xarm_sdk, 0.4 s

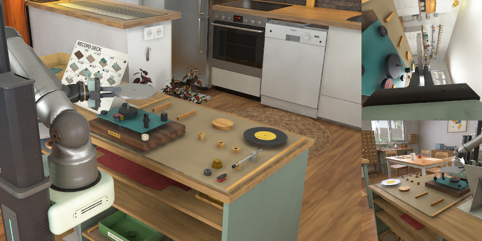R 480 286 180, 84 -54 -5, 4 -3 100, 10. Base. Camera -681 -1052 784, 70 60 -38, 66 -75 1
arm.set_servo_cartesian([480.4, 285.6, 180.0, 92.9, 0.1, 57.0])
arm.set_gripper_position(77)
base.move(0.0, 0.0, 0.0)

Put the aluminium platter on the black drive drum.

arm.set_servo_cartesian([463.9, 304.1, 148.8, 91.8, -0.2, 55.0])
arm.set_gripper_position(0)
base.move(0.0, 0.2, 0.0)
